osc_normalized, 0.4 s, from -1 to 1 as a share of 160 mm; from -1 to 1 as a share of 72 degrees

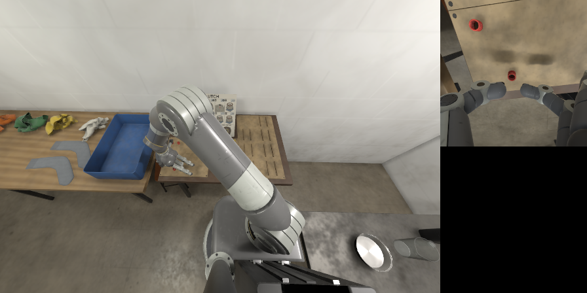R 392 459 54, 0 -1 -100, -17 -98 1, 21, tips 0 -24 158, 30 117 164, 0 21 161, -30 124 157. Camera 10 160 874, 55 1 -84, 3 -100 0

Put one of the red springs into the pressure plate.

[0.001, 0.008, -0.044, 0.000, 0.000, 0.000, 0.72, 0.000, 0.000, 0.000, 0.000, 0.000, 0.000, 0.000, 0.000, 0.000, 0.000, 0.000, 0.000]
